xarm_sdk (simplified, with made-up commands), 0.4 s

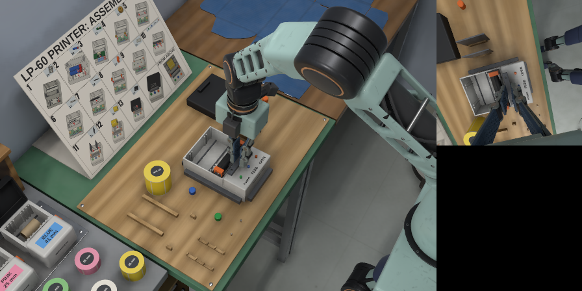R 478 -35 73, 0 0 -100, -100 2 0, 11. Base. Camera 120 628 1093, 32 -52 -79, -85 -53 0
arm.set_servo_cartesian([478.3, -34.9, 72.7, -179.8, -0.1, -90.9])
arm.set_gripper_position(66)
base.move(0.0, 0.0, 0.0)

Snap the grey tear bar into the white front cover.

arm.set_servo_cartesian([478.1, -34.9, 72.1, -179.9, -0.1, -90.9])
arm.set_gripper_position(129)
